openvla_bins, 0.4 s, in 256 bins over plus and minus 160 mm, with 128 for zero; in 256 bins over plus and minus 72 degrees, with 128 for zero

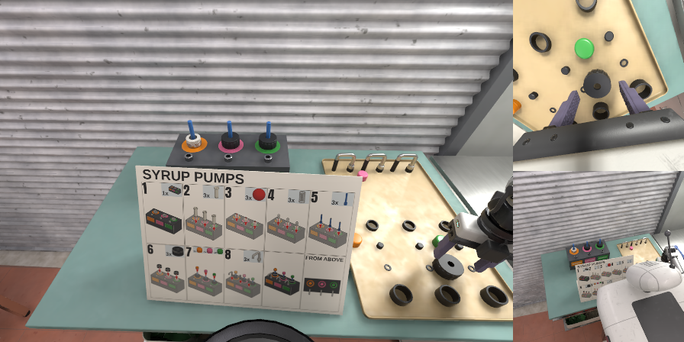R 453 197 531, 0 72 69, 92 27 -29, 69. Base. Camera 568, 0 -72 -69

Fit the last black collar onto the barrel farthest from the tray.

127 140 141 128 128 128 161 128 128 128
